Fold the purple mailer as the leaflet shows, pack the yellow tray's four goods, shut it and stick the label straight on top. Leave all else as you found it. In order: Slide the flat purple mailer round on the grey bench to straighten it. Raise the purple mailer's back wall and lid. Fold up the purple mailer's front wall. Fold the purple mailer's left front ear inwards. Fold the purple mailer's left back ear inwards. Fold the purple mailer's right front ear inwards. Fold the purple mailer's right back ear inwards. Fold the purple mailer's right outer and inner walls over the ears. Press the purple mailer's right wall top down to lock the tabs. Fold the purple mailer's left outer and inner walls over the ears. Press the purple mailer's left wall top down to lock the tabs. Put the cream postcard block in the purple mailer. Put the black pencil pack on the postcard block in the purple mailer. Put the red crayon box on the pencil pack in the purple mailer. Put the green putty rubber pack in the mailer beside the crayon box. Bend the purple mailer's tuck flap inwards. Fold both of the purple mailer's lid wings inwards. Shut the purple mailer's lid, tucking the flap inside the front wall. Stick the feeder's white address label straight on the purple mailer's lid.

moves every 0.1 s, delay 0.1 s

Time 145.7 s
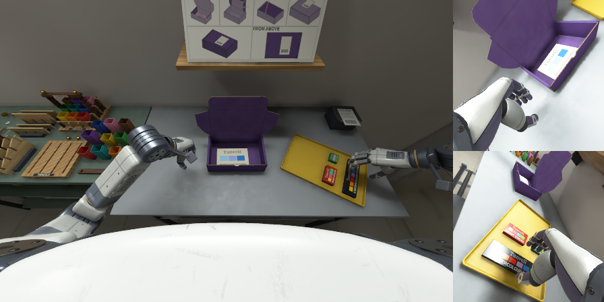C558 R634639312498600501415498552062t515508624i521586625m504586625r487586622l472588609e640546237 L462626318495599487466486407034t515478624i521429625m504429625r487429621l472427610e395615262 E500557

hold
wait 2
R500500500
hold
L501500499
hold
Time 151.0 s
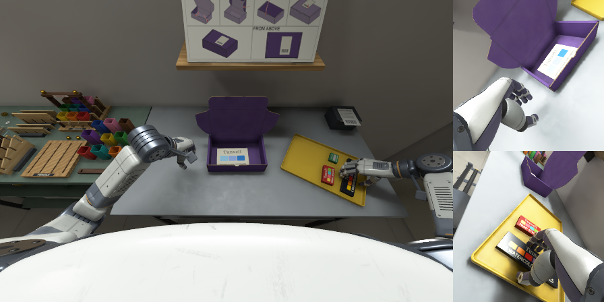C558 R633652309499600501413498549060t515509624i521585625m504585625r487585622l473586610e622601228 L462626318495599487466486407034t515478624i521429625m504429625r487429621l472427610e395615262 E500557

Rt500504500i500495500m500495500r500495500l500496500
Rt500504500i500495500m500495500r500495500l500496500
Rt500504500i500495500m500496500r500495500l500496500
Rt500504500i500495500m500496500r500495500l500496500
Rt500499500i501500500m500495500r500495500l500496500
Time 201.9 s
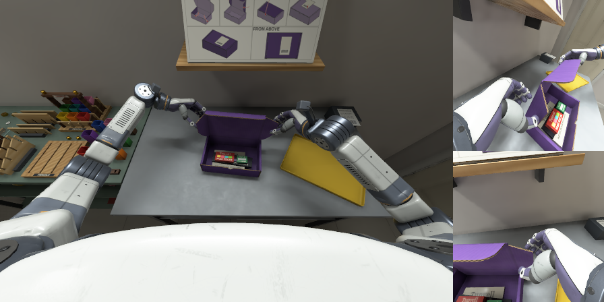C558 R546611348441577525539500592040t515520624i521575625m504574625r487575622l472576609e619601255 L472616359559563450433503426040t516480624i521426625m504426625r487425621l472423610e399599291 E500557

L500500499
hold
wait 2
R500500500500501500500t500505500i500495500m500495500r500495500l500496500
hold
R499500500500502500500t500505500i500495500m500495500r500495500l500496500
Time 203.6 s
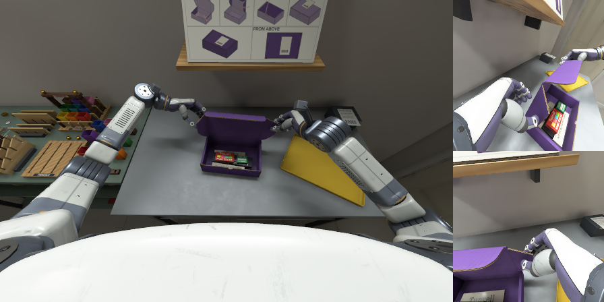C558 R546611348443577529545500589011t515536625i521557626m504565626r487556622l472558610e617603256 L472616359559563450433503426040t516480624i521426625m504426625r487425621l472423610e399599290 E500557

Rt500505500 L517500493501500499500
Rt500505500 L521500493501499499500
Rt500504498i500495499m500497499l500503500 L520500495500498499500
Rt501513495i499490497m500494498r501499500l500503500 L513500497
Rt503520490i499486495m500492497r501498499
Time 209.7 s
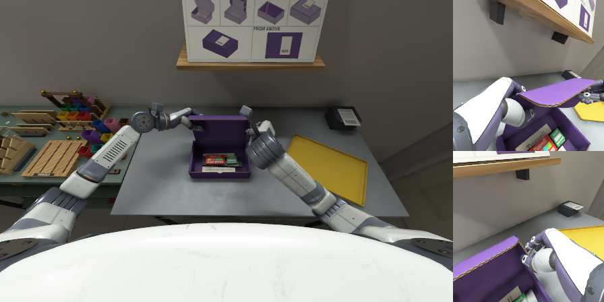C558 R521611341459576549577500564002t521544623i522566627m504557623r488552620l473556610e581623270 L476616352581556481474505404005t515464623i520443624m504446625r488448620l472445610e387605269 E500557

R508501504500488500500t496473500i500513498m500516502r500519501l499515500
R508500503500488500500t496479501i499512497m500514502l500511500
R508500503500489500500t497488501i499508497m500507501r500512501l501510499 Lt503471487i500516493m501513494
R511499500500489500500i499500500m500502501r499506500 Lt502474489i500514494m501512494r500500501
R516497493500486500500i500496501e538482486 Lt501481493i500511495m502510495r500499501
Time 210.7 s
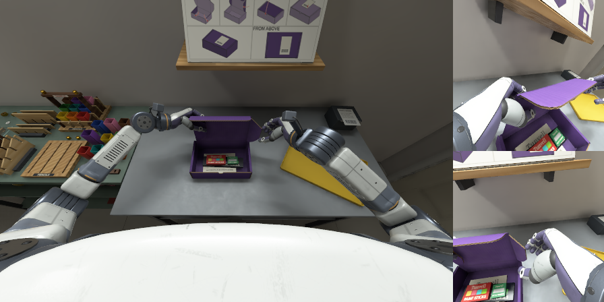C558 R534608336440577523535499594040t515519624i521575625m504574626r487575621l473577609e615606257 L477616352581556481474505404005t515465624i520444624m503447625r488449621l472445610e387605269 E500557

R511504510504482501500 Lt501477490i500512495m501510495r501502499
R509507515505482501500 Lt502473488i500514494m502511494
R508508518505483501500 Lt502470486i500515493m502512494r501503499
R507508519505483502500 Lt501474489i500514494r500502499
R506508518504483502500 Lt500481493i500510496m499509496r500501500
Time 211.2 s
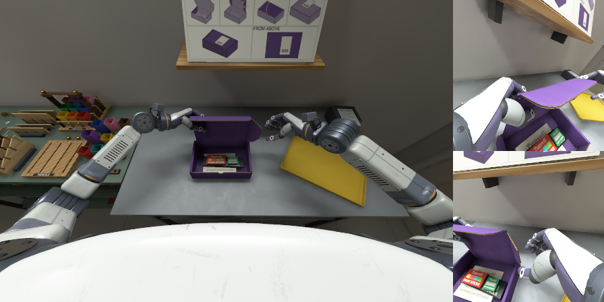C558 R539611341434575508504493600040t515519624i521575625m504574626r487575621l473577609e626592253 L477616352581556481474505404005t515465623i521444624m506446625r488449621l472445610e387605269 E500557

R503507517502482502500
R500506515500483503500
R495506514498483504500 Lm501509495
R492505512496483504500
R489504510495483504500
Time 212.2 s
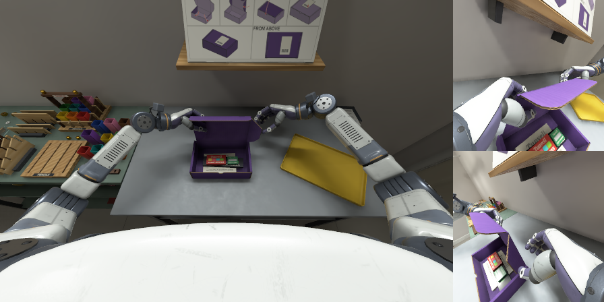C558 R533616352433563460447498585040t515519624i521575625m504574626r487575621l473577609e613596276 L477616352581556481474505404006t515465624i522444624m505447625r488449621l472445610e387605269 E500557

hold
hold
hold
hold
R491500496500499500500
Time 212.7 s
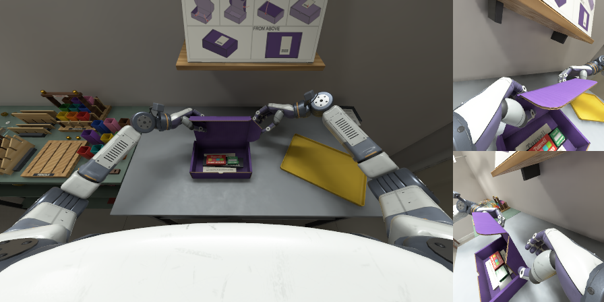C558 R533616353434562458445498583040t515519624i521575625m504574626r487575621l473577609e611597279 L477616352581556481474505404006t515465624i522444624m505447625r488449621l472445610e387605270 E500557

R483500493501499500500
R477501490
R476500490
R477500492
R480500496500501501500
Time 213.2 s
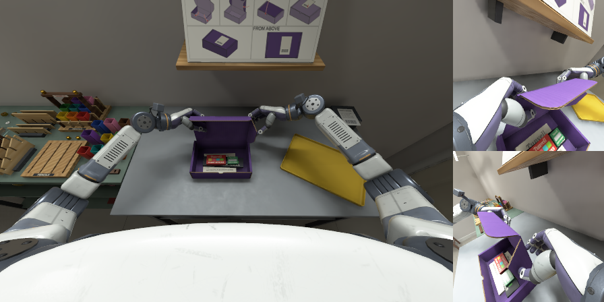C558 R523616349435563458444497583042t514518624i521575625m504574626r487575621l473577609e609598279 L477616352581556481473505404006t515466624i522444624m505447625r488449621l472445610e387605270 E500557

R487500498
Rt502504500 Lt499478492i498511495m500509496r500502499
Lt500475489i498513494
Rt503505500 Lt501472487i499515493m500510495r500503499
Lt502470486m501511494
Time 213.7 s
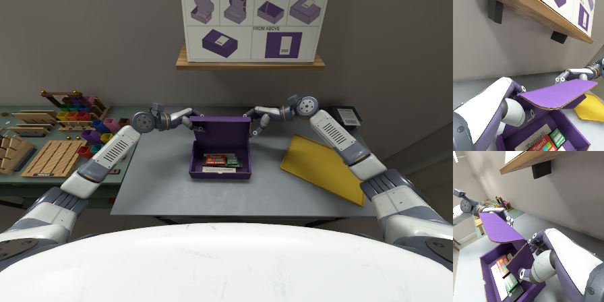C558 R519616348434562458444497583043t514517625i521575625m504574626r487575621l473577609e608599280 L477616352581556481473505404005t514465624i520444623m504447625r488449621l472445610e387605270 E500557

R499501500499501500500t501502500i500501500m500495500r500496500l500494500 Lt502471487
R499501500499503501500t501501500e503498498 Lr500502499
R499500500500504501500m500494500r500496500l500495500
R499500500500504501500m500494500r500496500l500495500 Lt500474489i498514494m499510495r500501499
R498501500499504501500m500494500r500496500l500495500 Lt500472488i498514493
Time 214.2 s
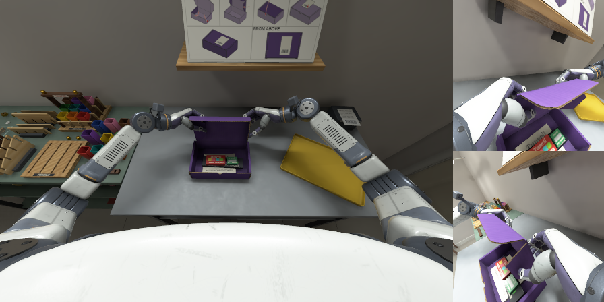C558 R519616348432562460447497585041t514517625i521576625m504569626r487571621l473571609e609599279 L477616352580556481474505404005t515465624i522444624m506447625r487450621l472445610e387605269 E500557

R498501500499504502500m500494500r500496500 Lt501471487i499515493m500511495r501502499
R498500500499505502500t501510499i500496500m500499499l499500500 Lm501511494r501503499
R498501500499505501500t501511498 Lr501504498
R498501500500504501500t501512498i500496499m500500499r500498500l500500501
R499500500500504501500i500497500m500498500l500499500
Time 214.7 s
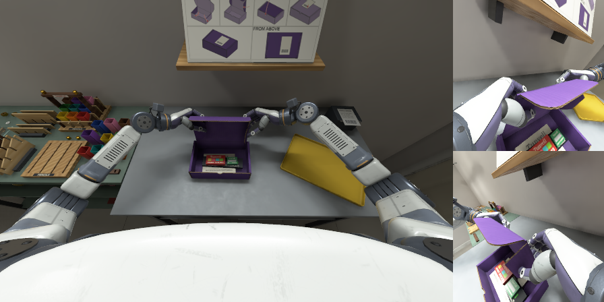C558 R518616348428559465454497589034t514520624i521573625m504565625r487566621l472568609e610600276 L477616352581556481474505404005t515465624i522444624m505447625r488450621l472445610e387605269 E500557

R499500501499505502500m500496500 L501500499
R499500501499505502500m500496499l500499500
R498500501499504502500i500498500r500498500l500499500
R498500501500504501500t501507499m500497499l500498500
R497500502500504501500
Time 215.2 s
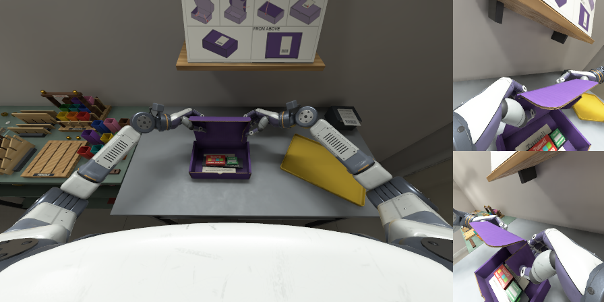C558 R517616349423557470461497592029t514523624i521570625m504563625r487563621l472566609e611600274 L477616352581556481474505404005t515465624i522444624m505447625r488450620l472445610e387605269 E500557

R497500503500504501500
R496500504499504501500t501507499r500499501l500499500
R497500504i500499499m500498500
R498499503500502501500t502507499l500499500
R499499502t502507499i500498500r500499500l500499500
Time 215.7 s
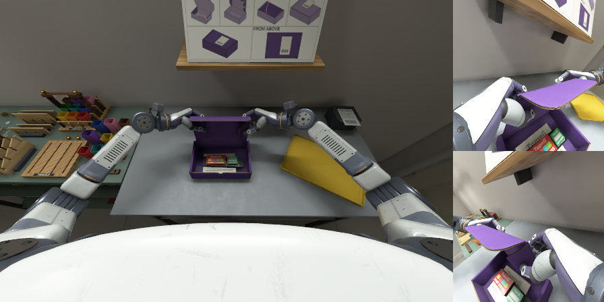C558 R516616350421556474466497594023t514526623i521568624m504560624r487562622l472564609e610601274 L477616352581556481474505404005t515465624i522444624m505447625r488450620l472445610e387605269 E500557

Rt502508499i500498500m500498500 Li497516492r500502499
Rt502509499i500497500r500499500l500499500
Rt502510498i500496499m500496499r500498500l500498500
Rt502510498i500496500m501495499r500497500l500498500
Rt502510497i500496499m501494498l500498500 Lt501471487i503514494r501503499
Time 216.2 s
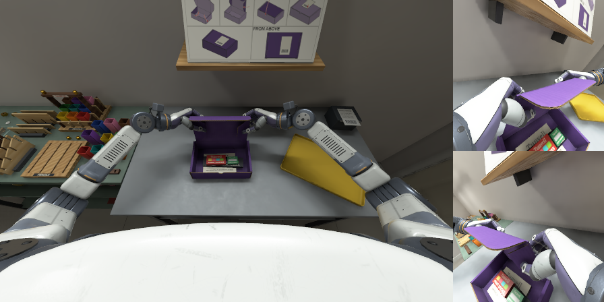C558 R515616351421555475467496594016t514531623i521564624m504559625r487560622l473562609e610601274 L477616352581556481474505404005t515465624i517445623m504447625r487450620l472445610e387605269 E500557

Rt501511497i500495499m501493498r500498500l500498500
Rt501511497i500495499m500493498r500498500l500498500
Rt501511497i500495499m500493498l500498500 Lt499478491i502512495m500509495r500501499
Rt501511497i500495499m500493498r500498500l500498500 Lt498481493i502510496m500508496
Rt501511497i500495499m500493498r500498500l500498500
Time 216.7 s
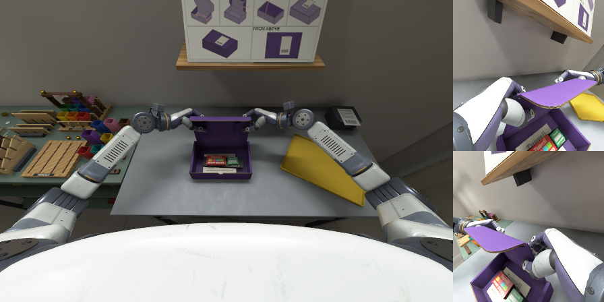C558 R515616351421555475467496594004t515537622i521559623m504555624r487557622l473559609e610601274 L477616352581556481473505404005t515465624i520445623m504447625r488450621l472445610e387605269 E500557

Ri500495499l500498500 Lt498483494i500509496
Rt500505499i500498500m500497499l500499500 L499500500t499492497i499504498m500503498r500501500
R500500499t500500499i500501500m500501500r500502500l500502500 L498500499t500500499i499499500m500499500r500499500
R500500499500501500500t500497500i500503500m500503500r500504500l500505500 L497500499t500502500i500497500m500497500r500497500l500497500
R500500499t500496500i500505500m500505500r500506500l500506500 L496500499t500504500i500496500m500495500r500495500l500495500
R502500498500498499500t500486501i500516501m500518500r500516500l500515500 L492500498500502500500t500512500i500485501m500487500r500484501l500483500
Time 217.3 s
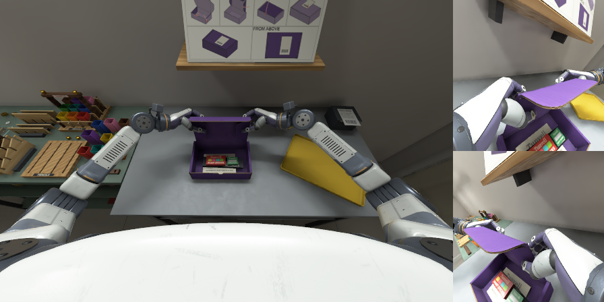C558 R515616351420555475468496595010t515533623i521561624m503557625r487558622l473560609e610601274 L476616351581556481473505404011t515468624i520442623m504444625r488448620l472444610e386605269 E500557

R504500496501493498500t500472500i500528500m500526499r500522500l499524501 L486500497499506501500t499516500i500479501m500482500r500479501l500482500
R504500497501490498500t501470499i500527500m501522499l499519501 L482500497499509501500t499514500
R503500499501490497500t501479499i500511500m501514500r500513500l501511500 L481500497500512502500t500509500i501495501r500491500l500493499
R503500500501490496500t500496500i500499500r500508499l501505499 L486500497501513503500t500501500i501503501
R504500500502489496500t500504501i500495501m500501501 L491499498502514504500t500496500
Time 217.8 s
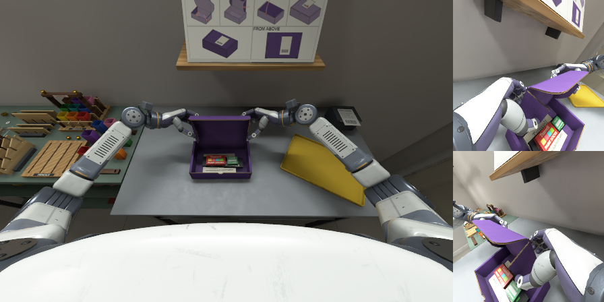C558 R517616349426559466456496590070t516501623i521589625m504585625r487583622l472585610e610600276 L469617349576558469460504408048t515486624i521422625m504426625r488426621l472424609e385603269 E500557

R504500500502490497500t500506501 L495498499502513504500t500495500
R503500500501491497500 L497499500502512504500
R505499500501494498500t500503500 L490500500501509503500
R510499500 L479500500
R517499500 L475503502504504500500
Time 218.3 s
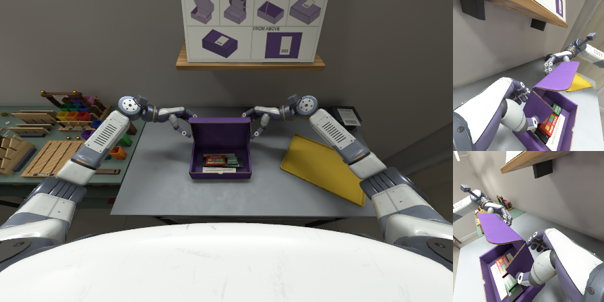C558 R520616348435563457443497582062t515508624i521585626m504585625r487586621l473588609e608599280 L464616348565563457442503418042t515481624i521425626m504426625r488426621l472423609e386600275 E500557

R520497500 L481507504509507500500
R518490503501502498500 L491510507512510500500
R513481506503504495500 L498511509513511500500
R506474508504504494500 L501511509514512501500
R502470509505505493500 L501512509514512501500
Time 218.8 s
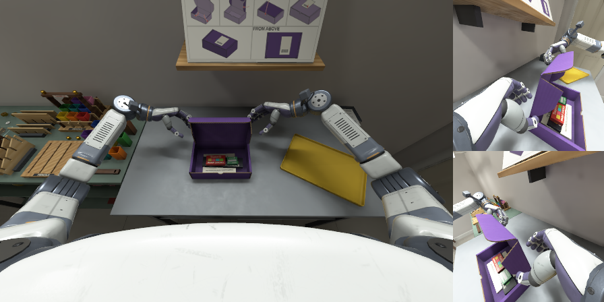C558 R528611350437567462446497584061t515509624i521585626m504585625r487586621l473588609e612595278 L457621351559570460431517430041t515481624i521425626m504426625r488426621l472423609e388601277 E500557

R500470509505505493500 L501512509514512500500
R499470510505505493500e505480511 L502512509514512500500
R497472509505505493500 L502511508514512501500
R492472508505506493500 L502511508514512501500
R484477506505506493500 L502512508514512500500
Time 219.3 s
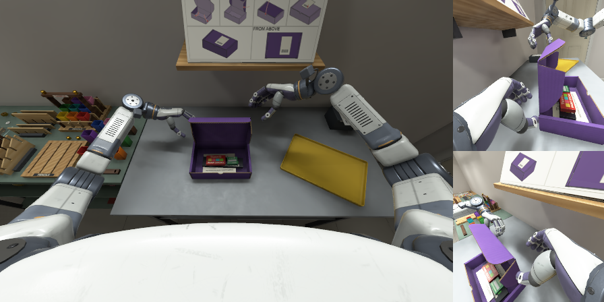C558 R528596355443578473453496588061t515509624i521585626m504585625r487586621l473588609e615586284 L457627356550580467418531452041t515481624i521426626m504426625r488426621l472423609e395602284 E500557

R477483504505505493500 L502512509515511500500
R472491502504504494500 L503512508514511500500
R470496501504504495500 L507513508514512500500
R469499500503504496500 L515515507513511501500
R469499499503504496500 L525517505512510501500
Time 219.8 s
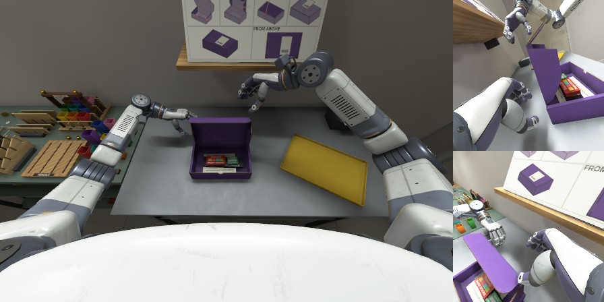C558 R515590358450585484460493591061t515509624i521585626m504585625r487586621l473588609e609582292 L460634361544587479411541480041t515481624i521426626m504426625r488426621l472423609e402602290 E500557

R469499499503503496500 L535516503509507500500e518504508
R470499499504503495500 L542515500505504500500
R472500499503503496500 L545513497
R476500499503503497500 L545512496
R481500499502502498500 L539510497
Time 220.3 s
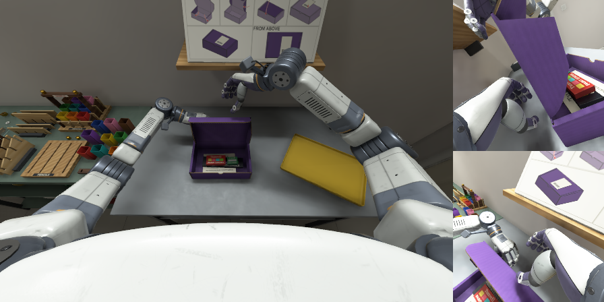C558 R500590358456589492465491593061t515509624i521585626m504585625r487586621l473588609e598582301 L479642361542589484409542493041t515481624i521426626m504426625r488426621l472423609e413604294 E500557

R486500499501501498500 L531508498
R491500500501501498500 L519505499
hold
hold
hold
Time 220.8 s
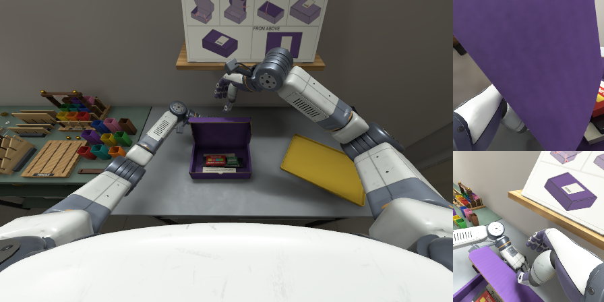C558 R495590358458591495467490594061t515509624i521585626m504585625r487586621l473588609e593582305 L491645361542589484409542493041t515481624i521426626m504426625r488426621l472423609e420607295 E500557

L500500500
R501501499 L501500498
R500506496499500500500 L503502493
R500510493 L505503487
R500511491499500500500 L506503485
R500510489498501500500 L505502487
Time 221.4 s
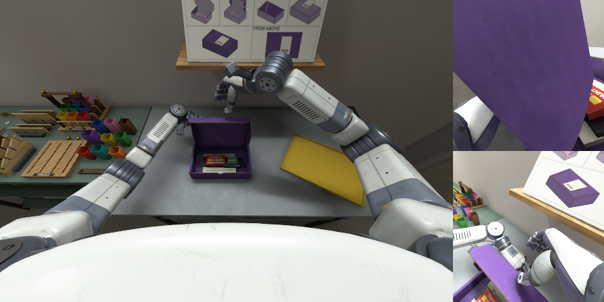C558 R495592356458591494467491594061t515509624i521585626m504585625r487586621l473588609e593583304 L492645358542589484409542493041t515481624i521426626m504426625r488426621l472423609e419609293 E500557

R500511483495500500500 L503501493
R500513475492500500500
R500517468490500500500e507506492
R499521464489500500500t499499501e507507491
R499523464490500500500
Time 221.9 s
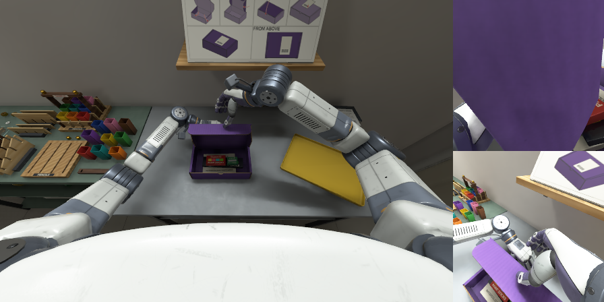C558 R495598345458590485467501594061t516509624i521585626m504585625r487586621l473588609e596586301 L493646355542589484409542492041t515481624i521426626m504426625r488426621l472423609e418610290 E500557

R499523466492500499500
R500522468495499498500t499498500 Li499500499
R500520473497499497500
R500516481500500498500t499499499
R499512488503500498500t499501500i500499500m500498500r500494500l500494500 Lt500498500
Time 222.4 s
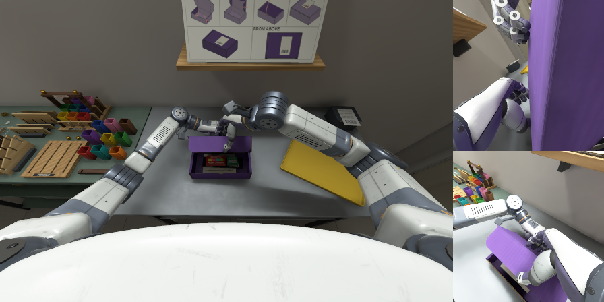C558 R495609328460588474467513593063t515507625i521585626m504586625r487586621l473588609e598592295 L493646355542589484409542492041t515481624i521426625m504426625r488426621l472423609e418610290 E500557

R499510492506499497500t499508500i500497500m500496500 Lt501493499i500503500m500501500
R499510494508499497500 Lt501488499i500505500m500503500
R499511496511500496500r500499500 Lt501488498i500506499
R500512497513500496500t500504500r500499500 Lt500496500i501502500
R499514498514500495500 Lt500505501i501498501m500499500
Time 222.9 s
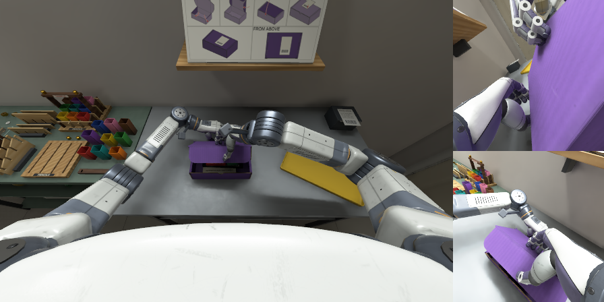C558 R494615323465592485467503594058t516510625i521583626m504584625r487581621l473582609e598595293 L493646355542589484409542493027t516471623i520430624m504428625r488426621l472423609e418610290 E500557

R499516501514500493500t499506500i500496500m500496500l500497500
R498517503514501492500 L500501500
R498518504513501491500t498504500i500497500m500498500 Lt500503500i500498500
R498519504512502490500t498503500i500500499 Lt500503500m500499500
R499516505510502491500t498502500m500501500 Li500498500
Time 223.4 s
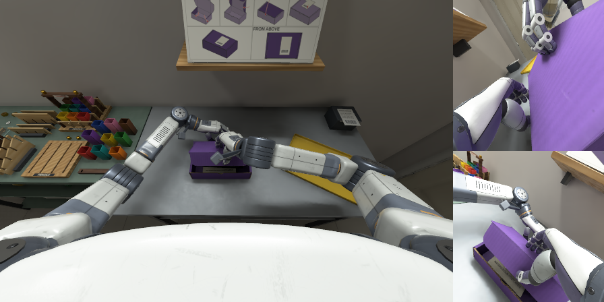C558 R494622324476597508467485593056t516510625i521580626m504581625r487580621l473579609e595600291 L493646355542589484409542492033t515476624i521429625m504427625r488426621l472423609e418610290 E500557

R499510505506501494500i500501500 Lt500502500
Rt498502500
Lt500502500i500498500
Rt498503500
R501501503
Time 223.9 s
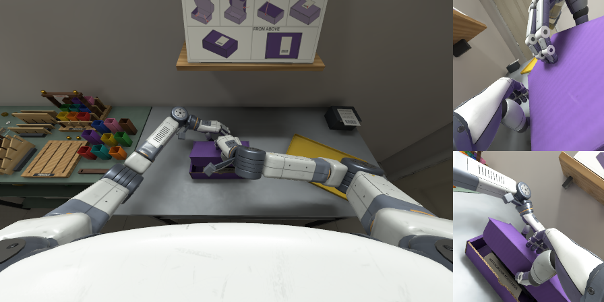C558 R494626325485597516467479592059t516507625i521582625m504581625r487580621l473579609e592602291 L493646355542589484409542492037t515478624i521428625m504426625r488426621l472423609e418610290 E500557

R501505501505501498500e499501500
R501510498512501495500t498503500e496506497
R500514495516501494500e494511493
R499516494518501495500e494514490
R500513492511501495500e494511492
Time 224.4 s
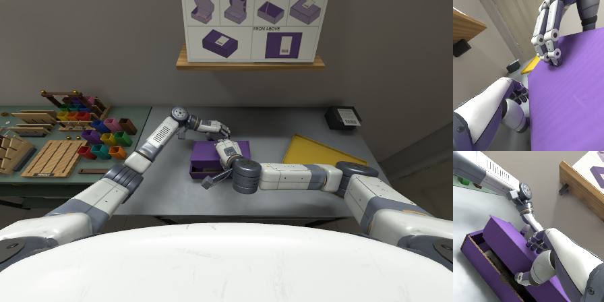C558 R494630323491594532467467588061t516506625i521582625m504581625r487580621l473579609e591605290 L493646355542589484409542492038t515479624i520427625m504426625r488426621l472423609e418610290 E500557

R500509489500501495500e492507497
R500505488491501495500i500499500e490503503 L500500500
R499504487485501495500t498505500i500497500m500497500e489501506
R499504491483500496500t500507500i500495500m500495500 Lt500502501
R499506495483500498500t501504500m500497500
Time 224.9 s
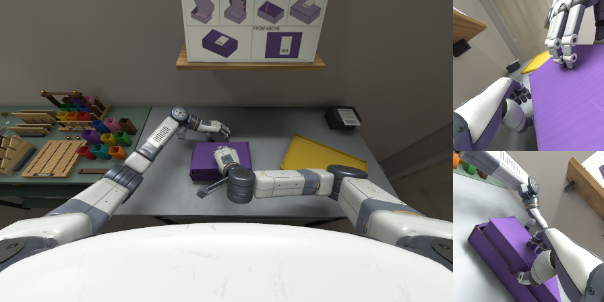C558 R494634317499597524466477591059t515509625i521584625m504583626r487580621l473579609e586608289 L493646354542589484409542493038t515479624i521426625m504426625r488426621l472423609e418610290 E500557

R500508499485500499500t500502500i500497500 L500500502
R501508500488500500500t500499500i500501500m500503500r500505500l500505500 L500499504
R500508501492500500500t500496500i500504500m500504500r500506500l500509500 L500497506
R500508500m500504500 L500497507
R500506501m500504500 L500498506
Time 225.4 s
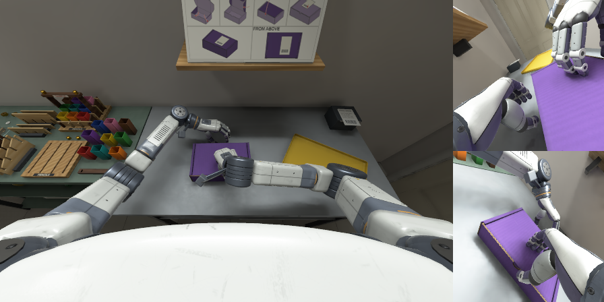C558 R494637316500600504466496594059t515510625i521584625m504583625r487585621l473586609e585608290 L493645356542589484409542492040t515481625i521426625m504426625r488426621l472423609e418610291 E500557

L500499505
R500496501m500504500 L498492505
R500484501498500499500 L494482506
R502473502497500500500m500501500 L489472504500500501500
R507469503497500500500m500499501e502486513 L485465501500500503500e481487504
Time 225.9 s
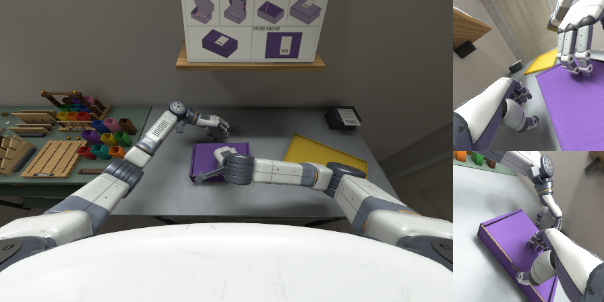C558 R494633316500600502466498594063t515508625i521586625m504587625r487586621l473588609e584607290 L491640359542589484409542492040t515481625i521426625m504426625r488426621l472423609e418608293 E500557

R521475506 L482468493501500507500
R536484510i500499500m500498500 L481476486501500512500
R547491512 L481486479501500515500
R551492513 L481490476502500516500
R550492513 L481493475502500516500
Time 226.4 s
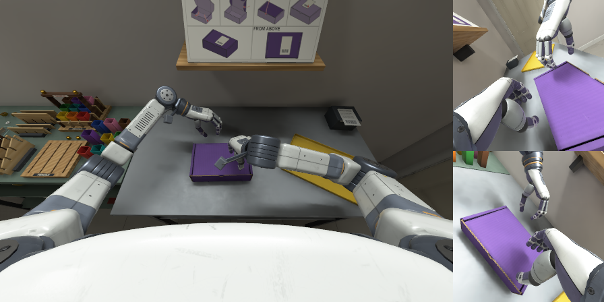C558 R510624320500600500466500594062t515508625i521585625m504585625r487586621l473588609e596600290 L481628353525596486403524493040t515481625i521426625m504426625r488426621l472423609e406602293 E500557

R549492513e548471475 L480493475501499517500
R547493513 L480493476501499517500
R547493513 L481493476501500516500
R540494511 L483494478501500515500
R531495508 L486495482501500513500
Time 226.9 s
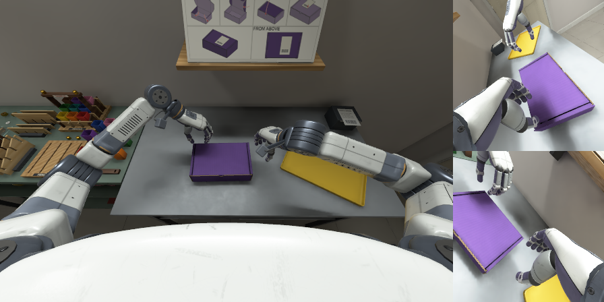C558 R535620327500600500466500594062t515508625i521585625m504585625r487586621l473588609e620586276 L470624340496599490400495492040t515481625i521426625m504426625r488426621l472423609e395596289 E500557

R518497505 L491497489500500508500
L496499495
hold
hold
hold
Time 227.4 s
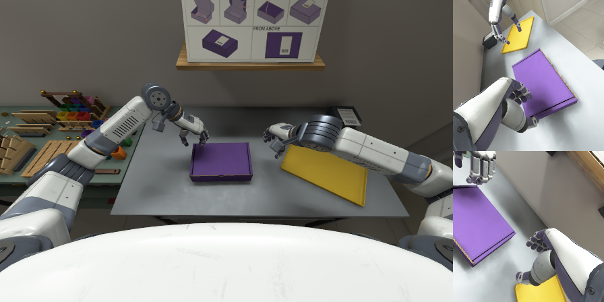C558 R542619328500600500466500594062t515508625i521585625m504585625r487586621l473588609e626580270 L466623336486599490401485492040t515481625i521426625m504426625r488426621l472423609e391593288 E500557

L500500500
hold
L499500500
L498500500 B500498500
L496500500 B500496500
L495500500 B500494500
L493500500 B500493500
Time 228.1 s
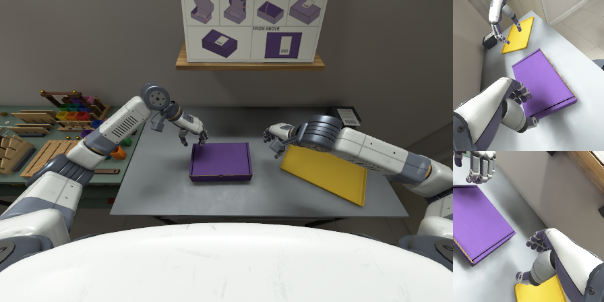C558 R542619328500600500466500594062t515508625i521585625m504585625r487586621l473588609e626580271 L465623336486599490401486492040t515481625i521426625m504426625r488426621l472423609e391593288 E500557

L491500500 B500491500
L488500500 B500490500
L487500500 B500489500
L487500500 B500487500
L486500500 B500486500
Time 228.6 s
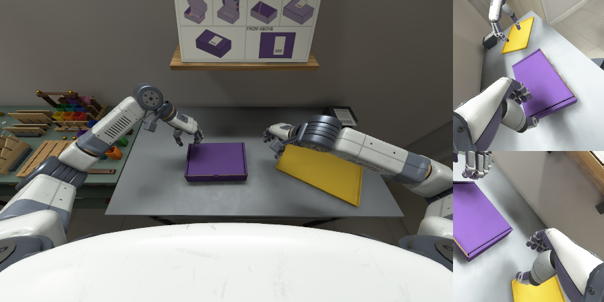C558 R542619328500600500466500594062t515508625i521585625m504585625r487586621l473588609e626580271 L460623336486599490401486492040t515481625i521426625m504426625r488426621l472423609e388592286 E500557

L485500500 B500485500
L483500500 B500485499
L482500500 B500484499
L483500500 B500484500
L483500500 B500484500
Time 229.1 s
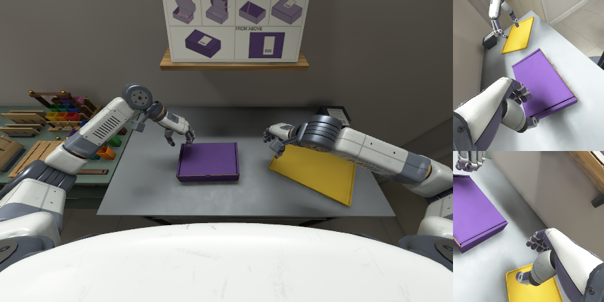C558 R542619328500600500466500594062t515508625i521585625m504585625r487586621l473588609e626580271 L452623336487599490401486492040t515481625i521426625m504426625r488426621l472423609e383590282 E500557

L483500500 B500485500
L482500500 B499484500
L483500500 B499485500
L485500500 B501486500
L486500501 B501487500
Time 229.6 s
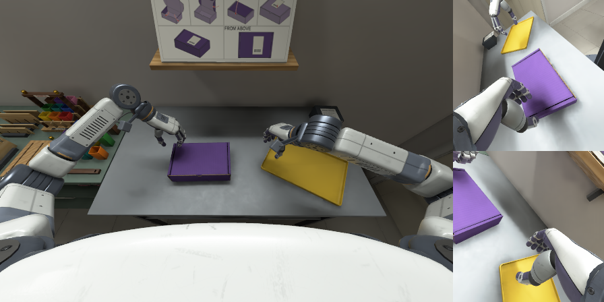C558 R542619328500600500466500594062t515508625i521585625m504585625r487586621l473588609e626580271 L443623336486599490401486492040t515481625i521426625m504426625r488426621l472423609e379588278 E500557

L486501501 B499487500
L487500499 B499488500
L489499498 B500490500
L491500500 B500492500
L492501501 B500493499
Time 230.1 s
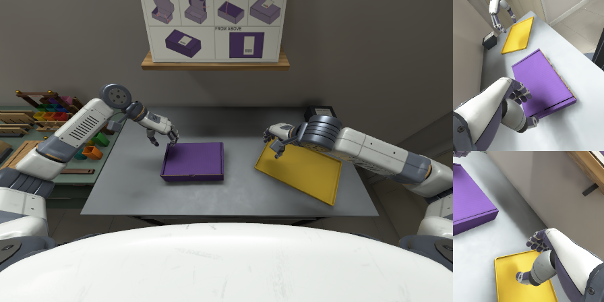C558 R542618329500600500466500594062t515508625i521585625m504585625r487586621l473588609e626580271 L436623336486599490401486492040t515481625i521426625m504426625r488426621l472423609e376586275 E500557

L494501501 B500495499
L496500500 B500497500
hold
hold
hold
